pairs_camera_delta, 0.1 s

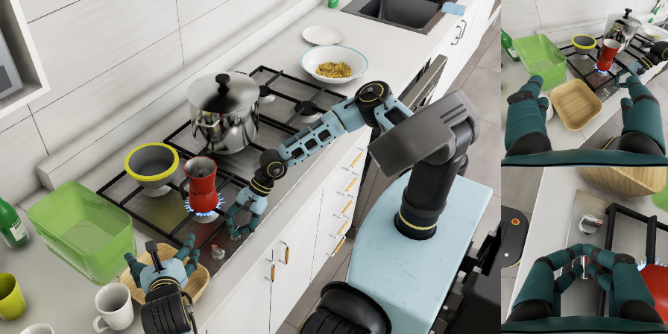R -42 176 1299, -46 83 31, -86 -51 8, 0, tips 19 -6 128, 19 4 127, -19 11 132, -19 -9 131. L -181 184 960, -20 -28 94, 95 -27 12, 112, tips 19 66 131, 19 -66 131, -19 -66 131, -19 66 131. Camera 1067, -1 -73 -69

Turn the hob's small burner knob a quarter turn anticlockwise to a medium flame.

R: position x=-2 y=-1 z=+0 rotation rx=-1.2 ry=+5.4 rz=+4.4 thumb thumb_x=+0 thumb_y=-1 thumb_z=+1 index index_x=+0 index_y=+1 index_z=+0 middle middle_x=+0 middle_y=-11 middle_z=-5 ring ring_x=+0 ring_y=+9 ring_z=-3 | L: position x=+0 y=+0 z=+0 rotation rx=+0.0 ry=+0.0 rz=+0.1
